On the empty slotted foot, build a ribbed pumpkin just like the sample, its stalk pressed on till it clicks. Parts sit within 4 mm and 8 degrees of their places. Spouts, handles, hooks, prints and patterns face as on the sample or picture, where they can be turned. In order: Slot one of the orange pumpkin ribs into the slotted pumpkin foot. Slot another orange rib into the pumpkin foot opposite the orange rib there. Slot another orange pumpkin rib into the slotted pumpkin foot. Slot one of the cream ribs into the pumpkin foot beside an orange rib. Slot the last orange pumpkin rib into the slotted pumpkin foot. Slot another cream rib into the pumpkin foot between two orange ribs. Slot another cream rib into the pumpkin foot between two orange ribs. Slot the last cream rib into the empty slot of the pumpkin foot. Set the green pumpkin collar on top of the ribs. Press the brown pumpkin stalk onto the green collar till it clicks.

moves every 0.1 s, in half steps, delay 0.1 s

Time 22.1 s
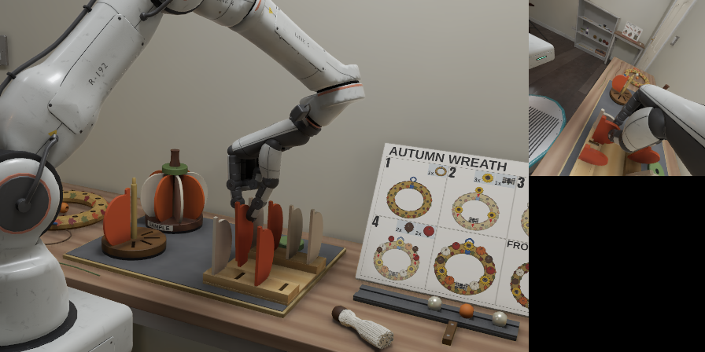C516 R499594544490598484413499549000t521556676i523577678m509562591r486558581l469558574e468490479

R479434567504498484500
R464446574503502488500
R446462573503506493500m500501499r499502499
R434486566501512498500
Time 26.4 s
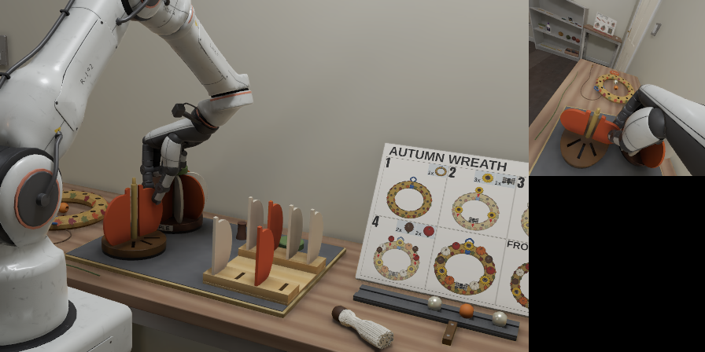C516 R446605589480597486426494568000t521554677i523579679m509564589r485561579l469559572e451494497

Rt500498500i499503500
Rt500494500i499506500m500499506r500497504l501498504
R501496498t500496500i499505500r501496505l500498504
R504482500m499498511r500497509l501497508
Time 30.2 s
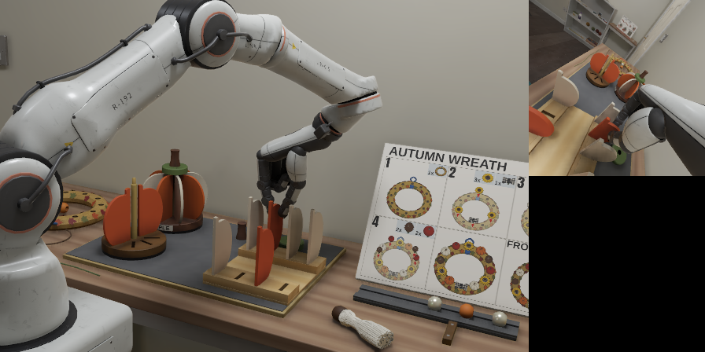C516 R514604573495600501413495549000t521553677i523579679m509562606r486557594l470556585e479510492

Rt501507498i501492497m500500497r500500498l500500498
Rt501513495i502487494m500499495r500500496l500500496
Rt502515495i503485494r500500496l501500496
Rt502515495m500500495r500500496l501501496
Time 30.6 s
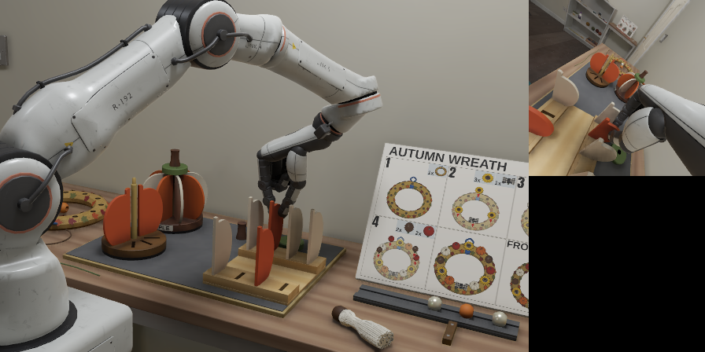C516 R514604573495600501413495549000t521554676i523577678m509562603r486557592l470556583e479510492

Rm500500495r500500496l501501496
R498496499r500500496
R498486499m500500496r500501496l500501497
R499472497m500500496r500501496l500501497
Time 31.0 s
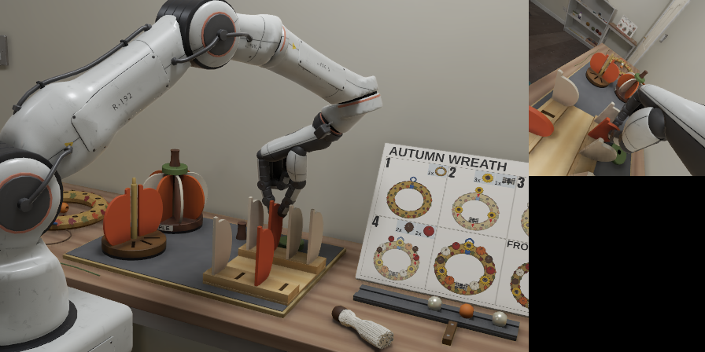C516 R514604573495600501413495549000t521555676i524577678m509561597r486557587l470557578e479510492

R499464497
R496460498499498497500m500500496r500501496l500501497
R490442504499490493500
R482424508498482488500m500501497r499501497l500501498
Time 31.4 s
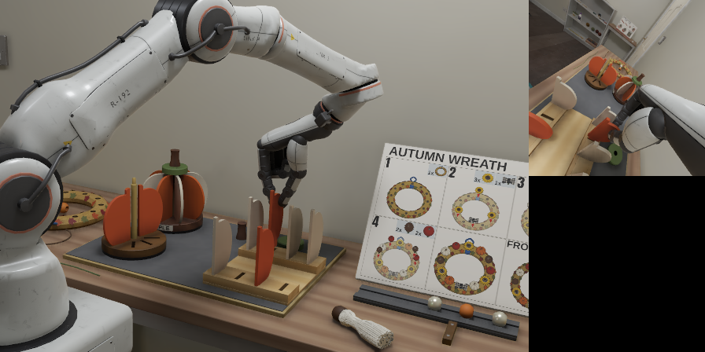C516 R514597573495600501413495549000t521555676i524577678m509562593r486558582l470558575e478507491

R474426511499480487500
R472442510498482488500m500502498r499502499l500501499
R471452512499482491500
R469452513499480491500
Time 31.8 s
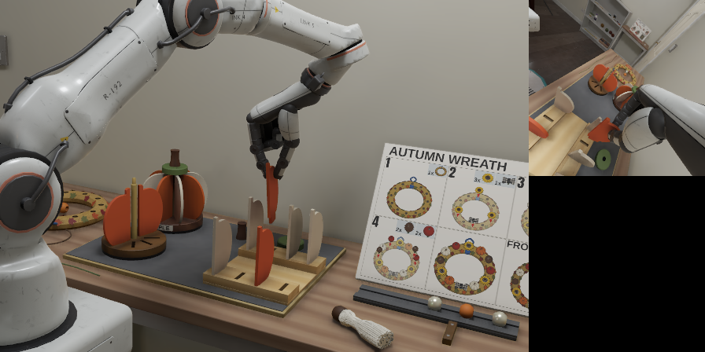C516 R510583575504600501407504537000t521555676i524577678m509563590r486559580l469559573e472502491

R450444521500474489500
R430436530501468487500
R415440534501466492500
R408450536502466496500
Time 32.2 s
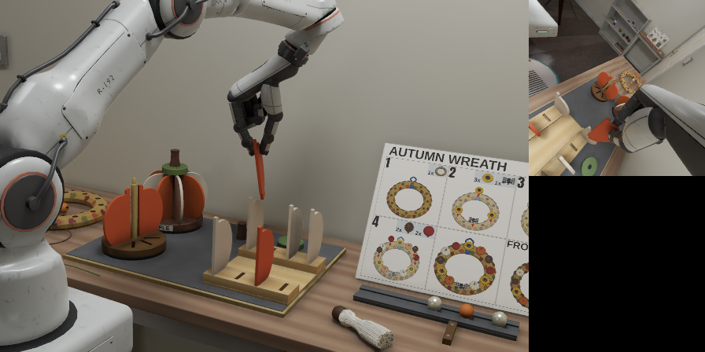C516 R500571580512599503402512518000t521555676i524577678m509564589r485560580l469560572e465499494

R404466534502466501500
R400476533501466503500
R398486532501466507500
R398498528501468509500
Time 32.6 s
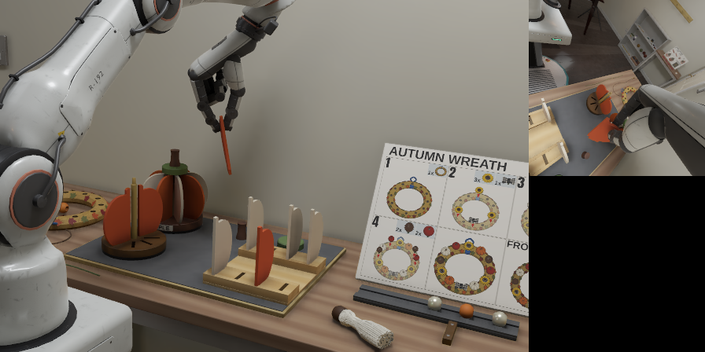C516 R480562588513599509401514492000t521555676i524577678m509564589r485560580l469560572e456499499

R398510523498468510500
R398520521496466509500
R400532518495466511500
R400540511494466510500
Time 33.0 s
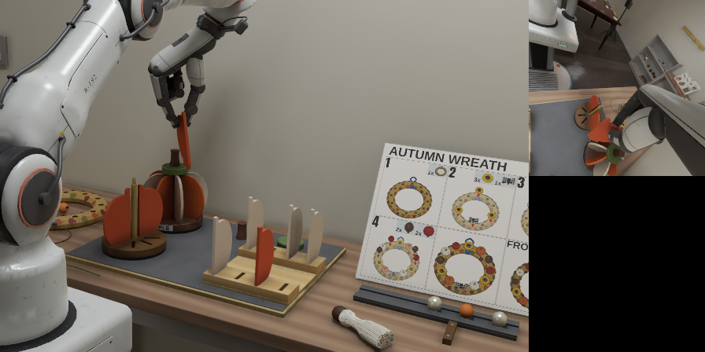C516 R457564594505599510406508468000t521555676i524577678m509564589r485560580l469560572e449503506

R406548503493466508500
R410558498491466507500
R420568489489468506500
R431574483488468504500
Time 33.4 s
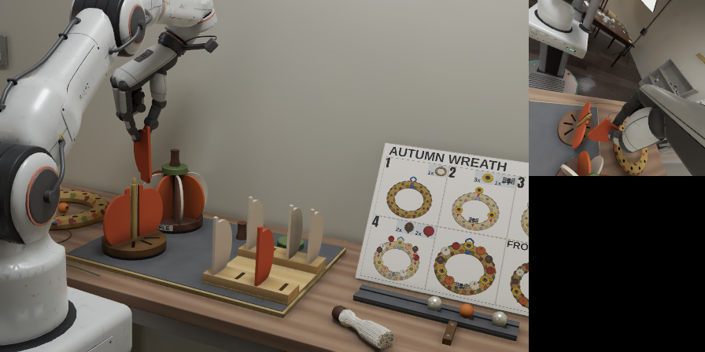C516 R436574595498600505417501444000t521555676i524577678m509564589r485560580l469560572e441510513

R450576473488472502500
R470572468489478500500
R495554470494486500500
R507534477497494501500t503514495i502486495r500501499
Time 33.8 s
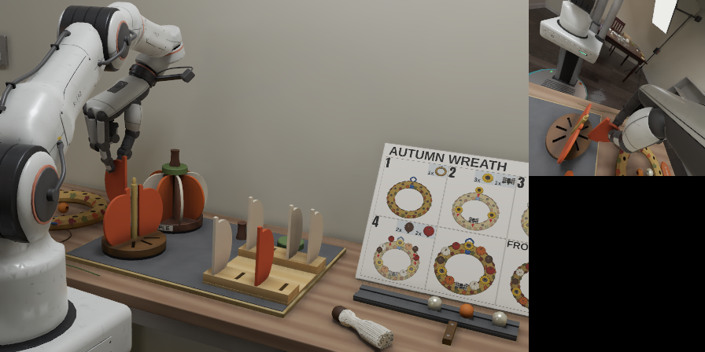C516 R424591590497600495431494428000t521555676i524577678m509564589r485560580l469560572e434516518

R510516485
R505502493500500500500
hold
hold
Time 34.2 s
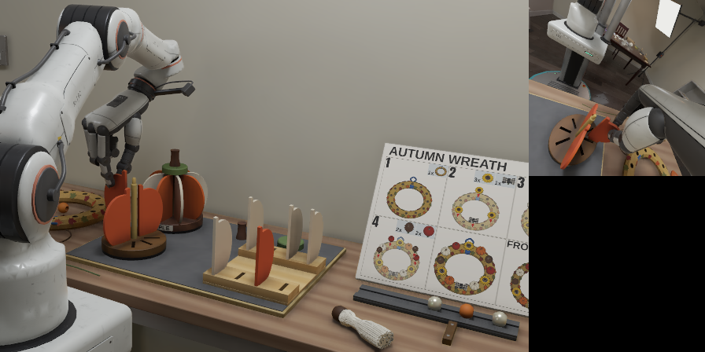C516 R426596587497600494433493426000t522555676i524577678m509564589r486561579l469560572e435516518

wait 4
R502498496
hold
hold
hold
R509502493499500502500
R516508492
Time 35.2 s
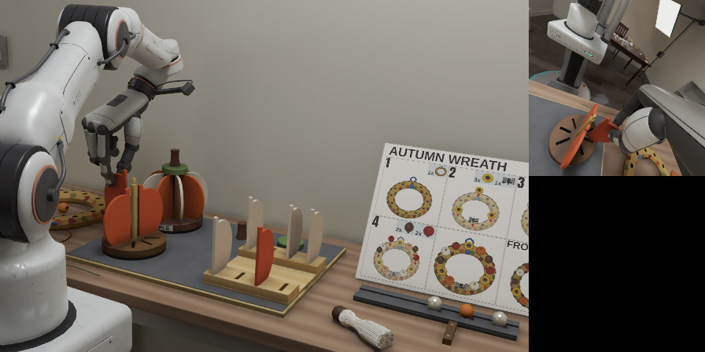C516 R426596587497600494433493426000t522555676i524577678m509564589r486561579l469560572e435516518

R515512491
R507512494
R502510494
R502510496
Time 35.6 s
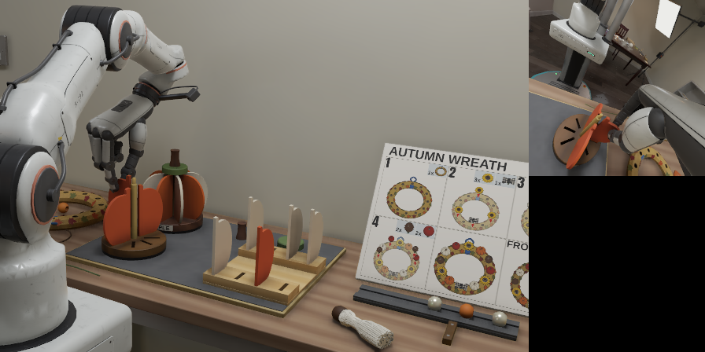C516 R428599586496600493433492426000t522555676i524577678m509564589r486561579l469560572e436516518

R501514498
R501518498
R502516496
R502510496
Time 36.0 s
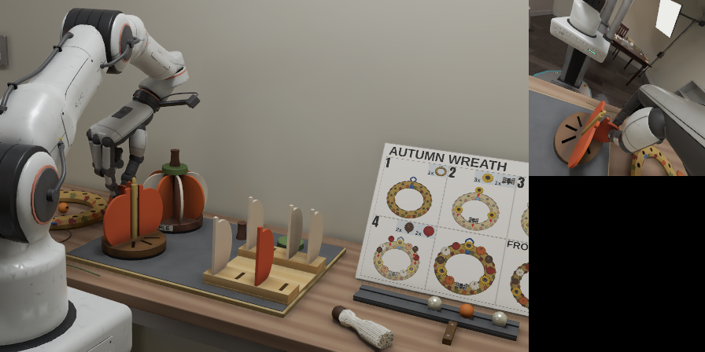C516 R428603586496600493433492426000t522555676i524577678m509564589r486561579l469560572e436517518

hold
hold
hold
Rt502510497i501489496
Rt501503499i501496499
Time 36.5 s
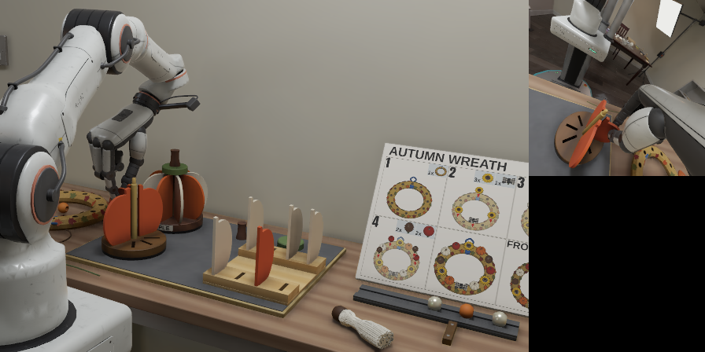C516 R428604585496600493433492426000t522555676i524577678m509564589r486561579l469560572e436517518

R501496498t500499500i500501500
Rt500499500
Rt500499500i500502500
Rt500498500i500502500
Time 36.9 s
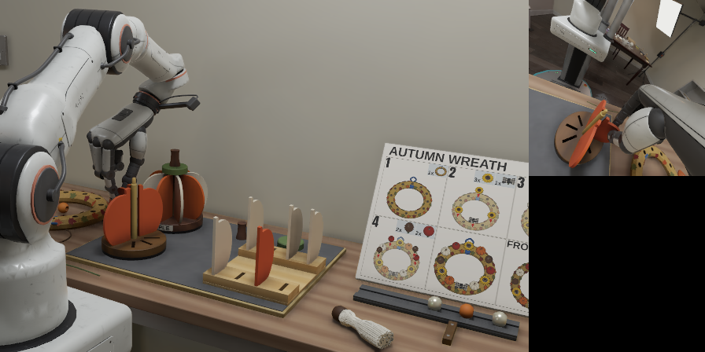C516 R428603586496600493433492426000t522553676i524579678m509564589r486561579l469560572e436517518

Rt500495500i499506500m500499502r500499502l500499502
R500496496t500495500m500501505
R501482498t500497500m500500507r500497509l501497507
R503466499500502500500i499502500m500496508r500498506l502496506
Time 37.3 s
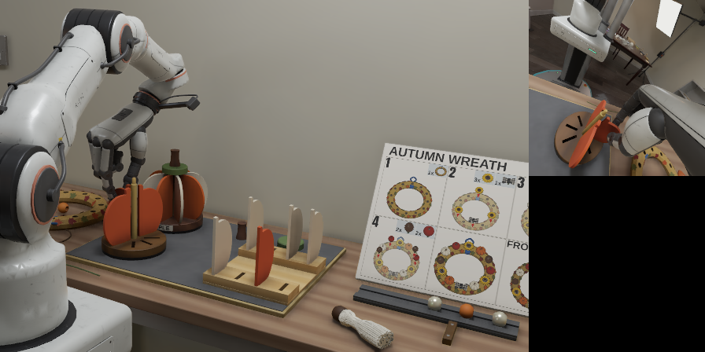C516 R428603585496600493433492426005t521548676i523584678m509564592r486560581l468559574e436517518

R512458498500508500500m500498509l501498507
R522456498498514499500m500501505r500498505l500500504
R531460498498518499500m500502505l500501504
R536466497498522499500
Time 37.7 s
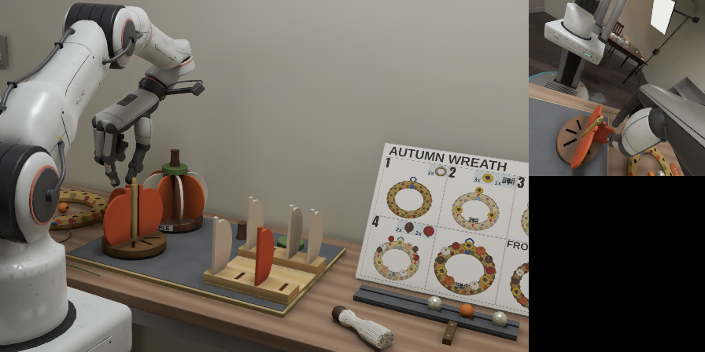C516 R431594586496600493428493431005t522548676i522585678m509563601r486557589l469556582e438515517

R536468497498524499500r500500503l501500502
R538468496498522499500m499499502r500501502l501499501
R541472495498522499500r500501502l501499501
R547478495498524499500
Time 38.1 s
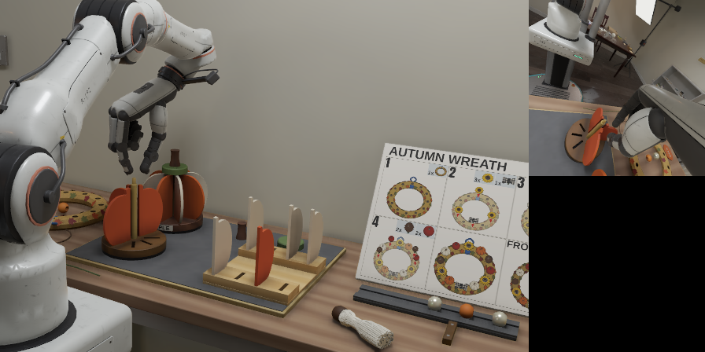C516 R439588586496600492417492445005t522548676i522585678m509562605r486556593l470556584e443512514

R551480497498526499500
R551482497498524499500
R550488494496522498500
R552498493496522498500
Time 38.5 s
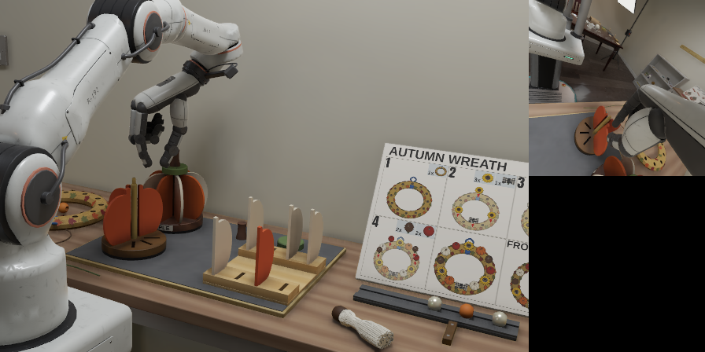C516 R450584586495599491408492461004t522548676i522585678m508562605r486557594l470555585e449511512

R552504493496522498500
R552504493497522497500
R548504494497522497500
R546504493498520499500
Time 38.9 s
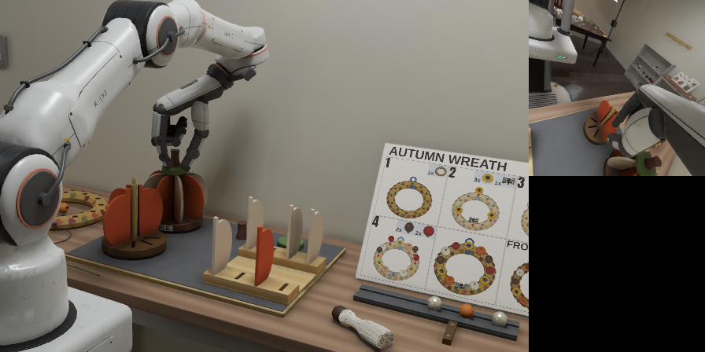C516 R461585585495599489403492478004t522548676i522585678m508562605r486557594l470555585e455513510

R546506493498518499500
R546506493497520497500
R542506493497520497500
R542506493496520498500
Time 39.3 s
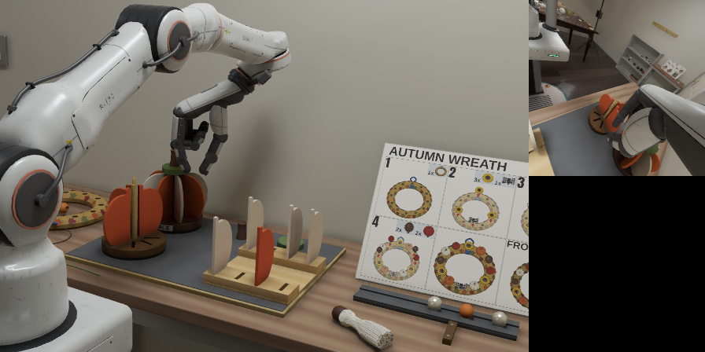C516 R471586584494599487400493493004t522548676i522585678m508562605r486557594l470555585e460514509

R542506493496518498500
R546506493496520498500
R555508492496526498500
R571512490496534498500
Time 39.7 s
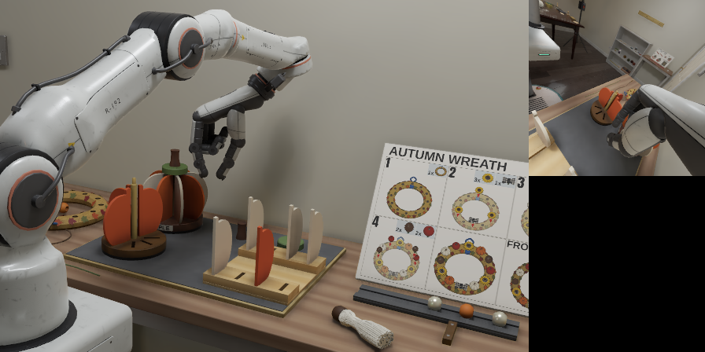C516 R481588583492598484401494509004t522548676i522585678m508562605r486557594l470555585e465517507

R581512487494536498500
R581510487494538498500
R574510489496536498500
R563510489496530498500
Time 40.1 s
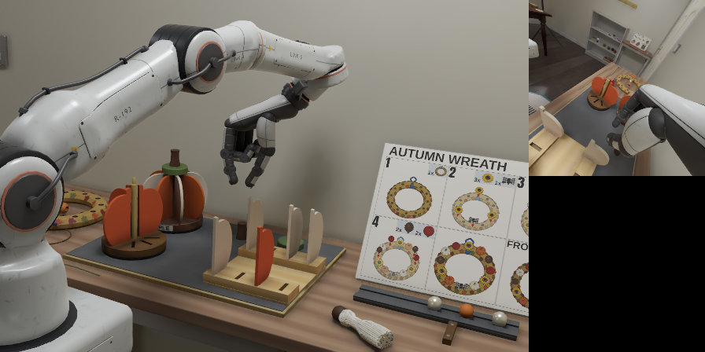C516 R497591581488598482407495536004t522548676i522585678m508562605r486557594l470555585e474521504

R544510492498522499500
R526512493499514497500
R510506496
hold
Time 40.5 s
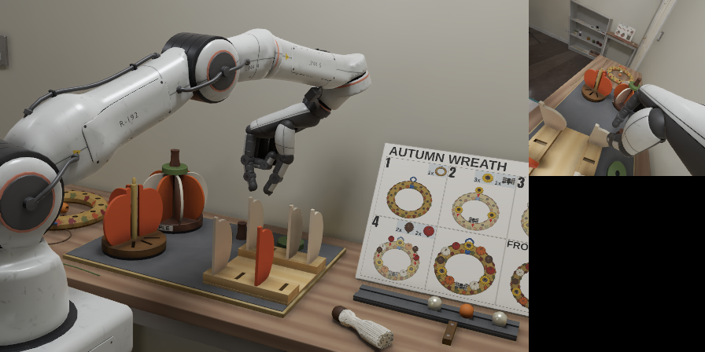C516 R506594580486597482413496550004t522548676i522585678m508562605r486557594l470555585e479524502

hold
hold
R499498497
hold
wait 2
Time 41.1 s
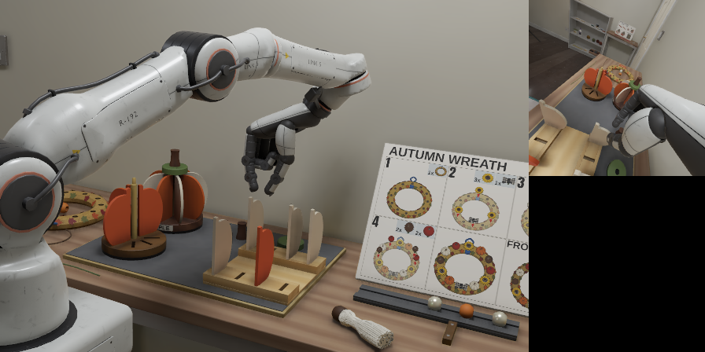C516 R506594580486597482413497550004t522548676i522585678m508562605r486557594l470555585e479523501

hold
R496498498
R496498500
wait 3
R497512497
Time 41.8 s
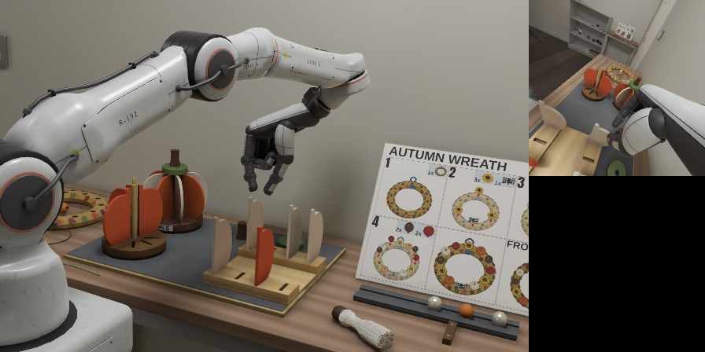C516 R506594580487597482413497550004t522548676i522585678m508562605r486557594l470555585e479523501

R493526495
R492534493
R495534491t500501501i500497500
R496528494t500503500i501495500
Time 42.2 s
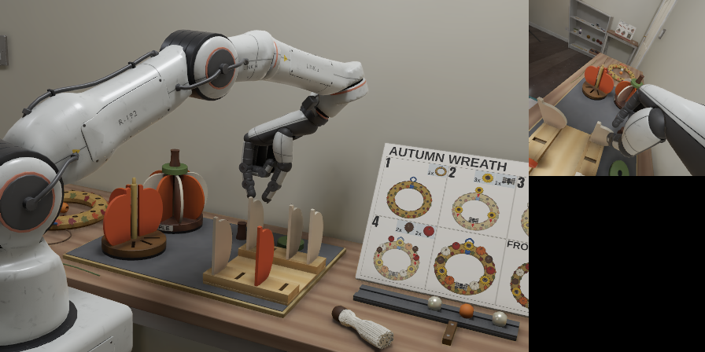C516 R505599580486597482413497550004t522548676i522585678m508562605r486557594l470555585e479522501

R496518494t500504500i501495500
R497508497t500505500i501495500
Ri500495500
Rt500504500i500495500
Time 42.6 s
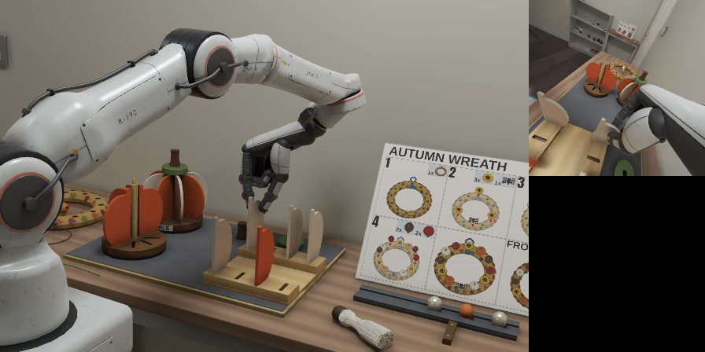C516 R504604579486597482413497550000t522552676i523580678m508562605r486557594l470555585e479522501

Rt500501500i500498500
Rt500506498i501494498m501500499r500500499l500500499
Rt501512496i502488495m501500495r500500496l501500496
Rt501515495i502485494
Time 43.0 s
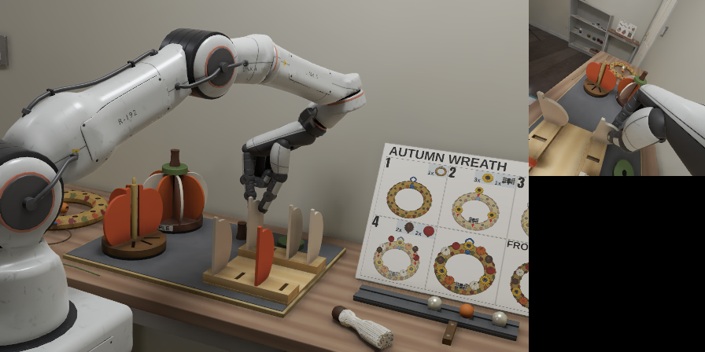C516 R504603579486597482413497550000t522553677i523577679m508562605r486557594l470555584e479522501

Rm500500495r500500496l501501496
R499496497t501515495m500500495r500500496l501501496
R499486497r500500496
R499474497502502501500m500500496r500501496l500501497
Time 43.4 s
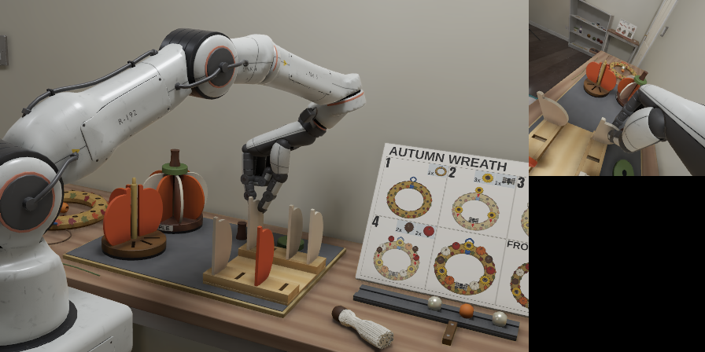C516 R504603579486597482413497550000t522554676i523576678m509562599r486557588l470556579e478522501

R494470498i502485494m500500496r500501496l500501497
R488474497499504502500
R474480500496512505500m500500496r499501496l500501497
R460484503495520507500m500501496l500501497
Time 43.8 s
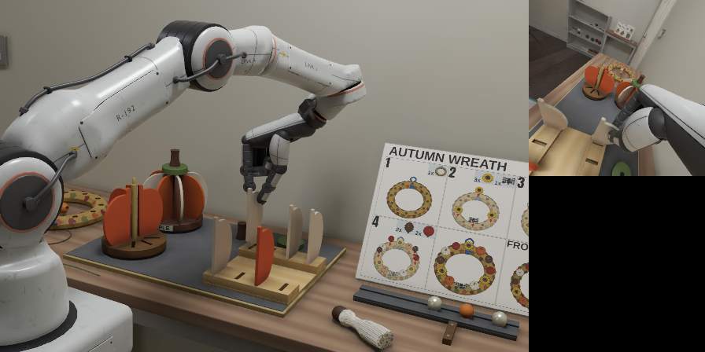C516 R503598579485597483414496551000t521555676i523576678m509562594r486557584l470558575e478519500

R449486503493526506500
R445488503493530506500m500501497r500502499l500501498
R443490503496530505500
R443490503497530503500
